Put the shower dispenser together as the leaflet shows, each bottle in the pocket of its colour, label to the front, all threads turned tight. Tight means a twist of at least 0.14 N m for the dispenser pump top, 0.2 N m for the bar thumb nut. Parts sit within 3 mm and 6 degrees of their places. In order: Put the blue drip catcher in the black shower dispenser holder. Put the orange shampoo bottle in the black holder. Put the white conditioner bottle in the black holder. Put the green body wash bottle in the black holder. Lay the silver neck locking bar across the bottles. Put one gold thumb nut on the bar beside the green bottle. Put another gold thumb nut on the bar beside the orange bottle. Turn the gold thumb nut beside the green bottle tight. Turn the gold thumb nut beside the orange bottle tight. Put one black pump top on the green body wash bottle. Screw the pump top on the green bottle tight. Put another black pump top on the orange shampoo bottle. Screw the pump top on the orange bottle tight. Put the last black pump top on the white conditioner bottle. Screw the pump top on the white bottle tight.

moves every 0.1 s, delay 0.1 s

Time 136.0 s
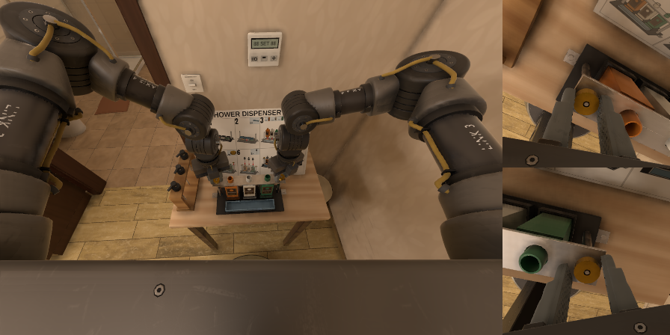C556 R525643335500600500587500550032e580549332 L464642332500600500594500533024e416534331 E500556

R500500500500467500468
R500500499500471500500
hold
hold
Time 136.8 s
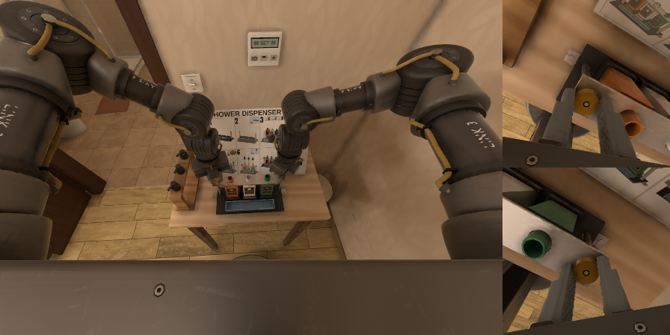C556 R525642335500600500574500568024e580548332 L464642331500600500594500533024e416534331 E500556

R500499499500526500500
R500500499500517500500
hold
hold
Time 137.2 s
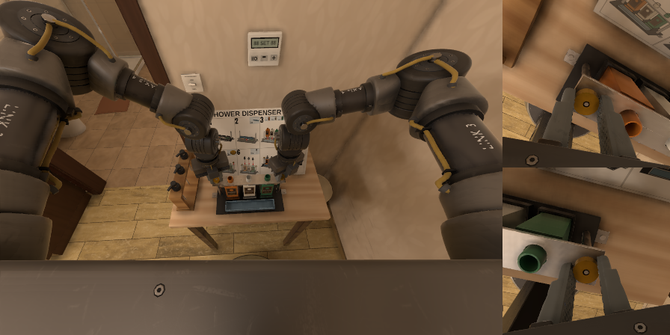C556 R525642335500600500588500548024e580549332 L464642332500600500594500533024e416534331 E500556

hold
R499500500500500500510 L500500500500500500510
hold
hold
hold
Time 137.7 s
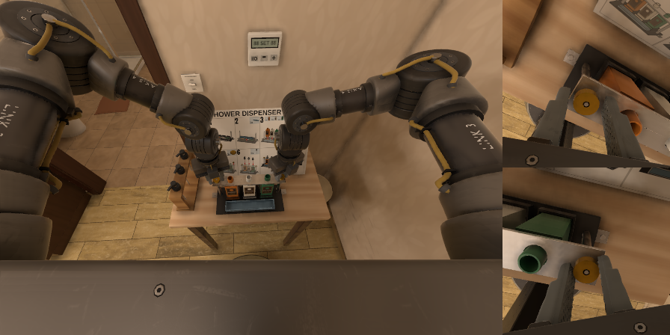C556 R525642335500600500588500548034e580549332 L464642332500600500594500533034e416534331 E500556

hold
hold
hold
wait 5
R500500500500479500500e498492499 L500500500500479500500e500500501
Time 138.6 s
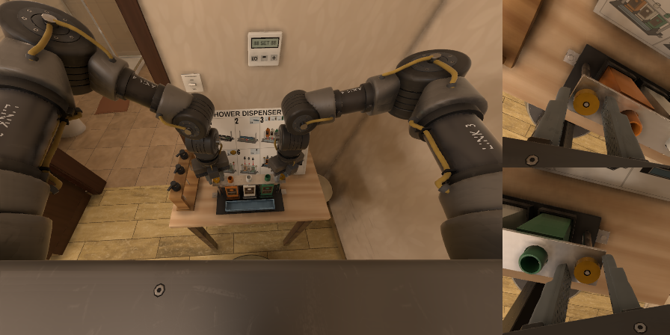C556 R525642335500600500588500548034e580549332 L464642332500600500594500533034e417534331 E500556

R500500500500457500500 L500500500500457500500
R500499500500444500500 L500500500500444500500
R500500499500442500500 L500501499500442500500
R500499500500442500500 L500500500500442500500e496507500
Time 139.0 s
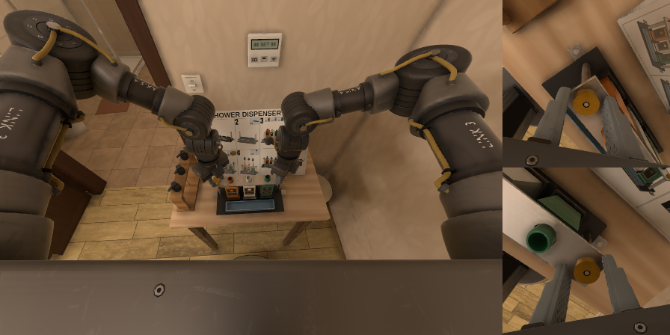C556 R525643335500600500541500591034e580547332 L465643332500600500555500583034e415537332 E500556

R501500500500445500466 L500500500500445500466
R501500500500463500500e496492500 L500499500500463500500
hold
hold
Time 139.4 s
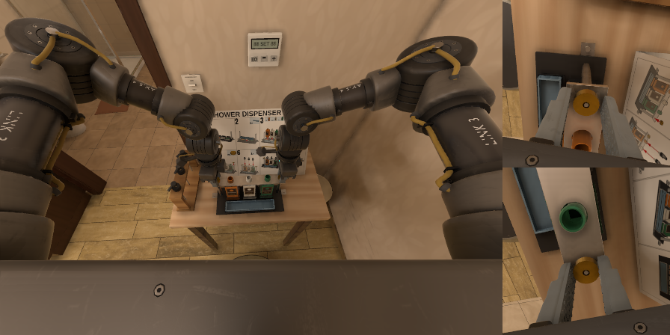C556 R525643335500600500490500600025e579544332 L464643332500600500507500600025e414539332 E500556

hold
R500499500500500500500
R500499500500502500500 L500500500500503500500
R500499500500516500500 L500500500500516500500
R499499500500532500500 L500500500500532500500
R500500500500542500500 L500500500500542500500
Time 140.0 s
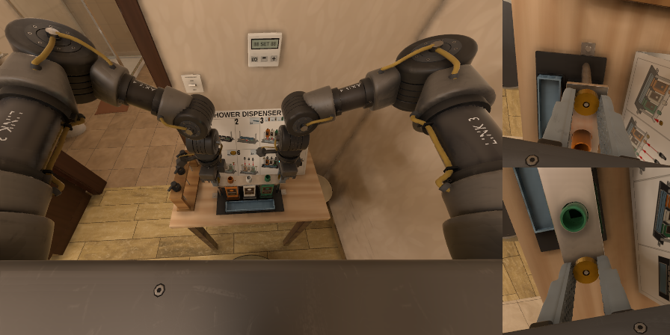C556 R525643335500600500496500600024e579544332 L464643332500600500512500599024e414538332 E500556

R500500500500544500500 L500500500500545500500
R500500499500544500500e503505499 L500500500500544500500e505492500
R500500499500545500500 L500500500500544500500
R500500499500545500500 L500500500500544500500
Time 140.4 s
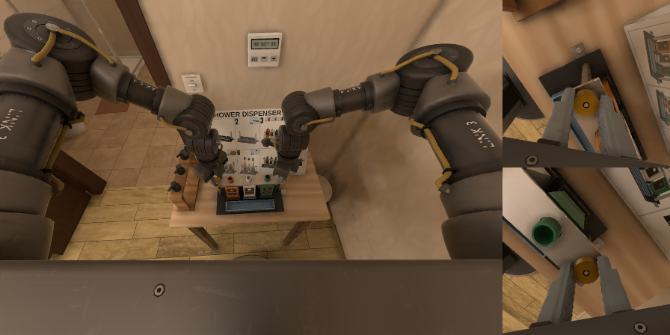C556 R525643335500600500557500582024e580547332 L464643332500600500570500572024e416536332 E500556

R500500499499541500500 L500500500500541500500
R500500499499528500500 L500500499500528500500
hold
R500500500500503500500
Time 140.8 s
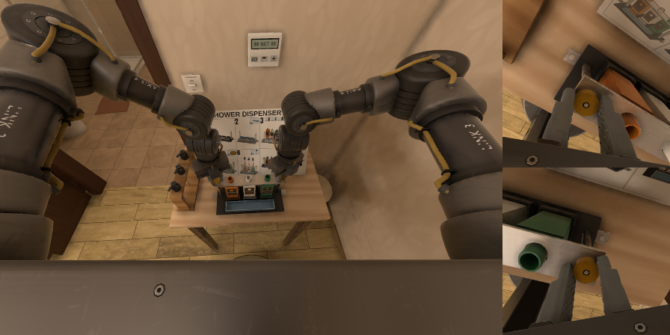C556 R525643335500600500587500549024e581549331 L464643332500600500594500534024e417534331 E500556

R499500500
hold
R499500500500500500510 L500500500500501500510
hold
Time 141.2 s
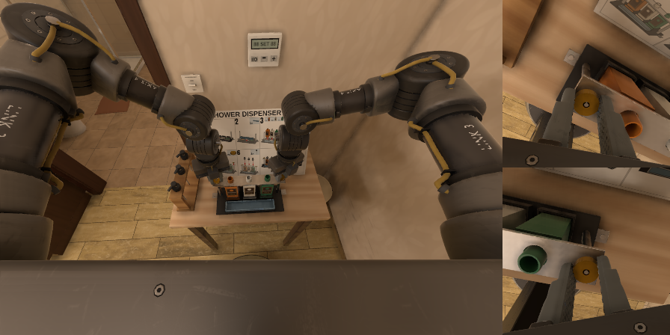C556 R525643335500600500588500548024e580550332 L464643332500600500594500533024e417534331 E500556

hold
hold
hold
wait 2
R501494500 L500492500500499500500
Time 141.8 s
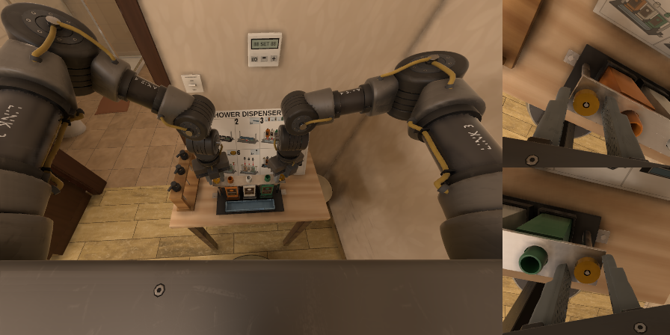C556 R525643335500600500588500548034e580550332 L464643332500600500595500532034e417534331 E500556

R502486500 L499485500500495500505
R512477504e513480496 L495480504500482500500
R524473508e522468493 L489480508500469500500e485485494
R538476513e532466488 L483482512500460500500e480489494
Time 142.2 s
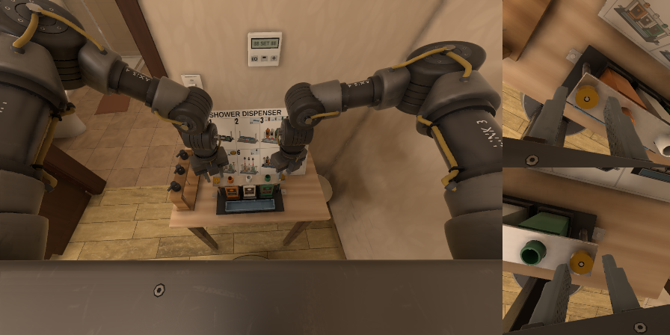C556 R528636336500600500588500548034e582545331 L463637333500600500589500546039e415530330 E500556

R546480517e539473485 L480485516500457500500e478491494
R552488518e543486483 L477491517500456500500e476498493
R553489519 L477493519500457500500e477499493
R553491518 L476494518500457500500e478501493
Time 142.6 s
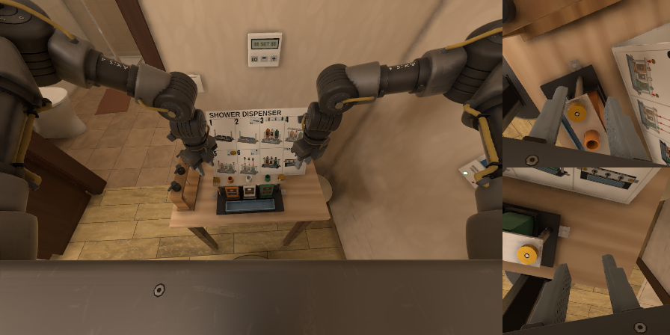C556 R546630342500600500588500548034e596536326 L455632339500600500549500587039e407528328 E500556

R552491518 L476495518500457500500e480503494
R551491517 L475495518500456500500e481504494
R548491517 L476496518500457500500e482503494
R537494514 L476496518500457500500
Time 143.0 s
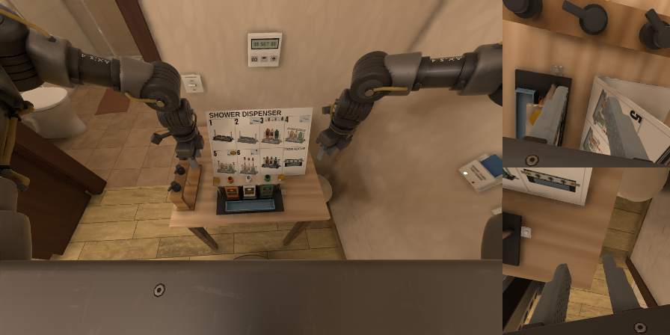C556 R566626349499600500588501548034e611533318 L446630346500600500493500600039e399529325 E500556

R526496509 L476497518500457500500
R513498505 L476497518500457500500
L475498518501457501500
L476499518501457501500
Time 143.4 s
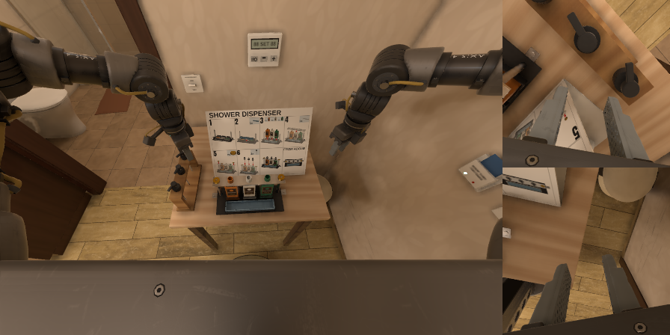C556 R575625352500600500588500548034e616532314 L435629354500600500433500574039e391531323 E500556

L477501518500458500500
L482503514500466500500
L488505509500476500500
L495504504500488500500
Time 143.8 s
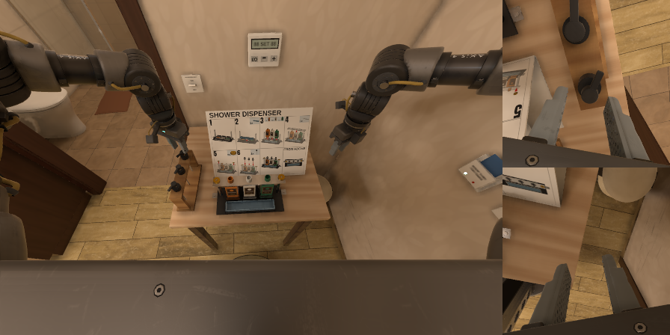C556 R575625352500600500588500548034e616532314 L429630359500600500408500539039e388534322 E500556

L498502501
hold
L500500499501500501500
hold
